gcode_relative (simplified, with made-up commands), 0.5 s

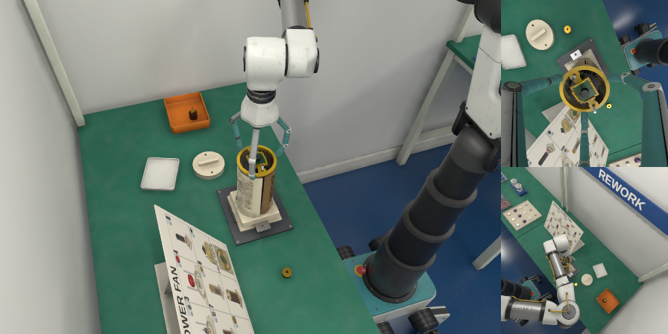R 482 -169 228, 1 0 -100, -54 84 0, 92, tips 0 -52 199, 46 26 199, -45 26 200. Base. Camera 701 428 979, -20 -60 -78, -96 29 3

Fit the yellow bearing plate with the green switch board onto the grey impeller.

G91 G1 X-0.7 Y-0.3 Z-4.3 A0.0 B0.0 C0.0 S96.1
M100 (thumb) 0.0 -14.1 1.0
M100 (index) 16.8 11.6 1.1
M100 (middle) -15.9 11.0 1.2
